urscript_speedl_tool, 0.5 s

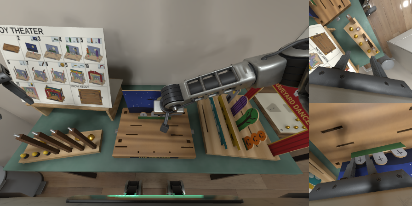R 52 452 285, 0 95 31, -100 0 1, 29. L -374 242 175, 0 100 0, -71 0 -71, 60. Base. Head 0 52. Camera 525, 0 79 61, 100 0 0

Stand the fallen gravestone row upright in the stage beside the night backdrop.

speedl(in_tool([0.006, -0.001, 0.021, 0.00, 0.00, 0.00]), a=5) # right
rq_move(255) # right
speedl(in_tool([0.000, 0.000, 0.000, 0.00, 0.00, 0.00]), a=5) # left
rq_move(116) # left
set_base([0.000, 0.000, 0.000])
set_head([0.00, 0.00])
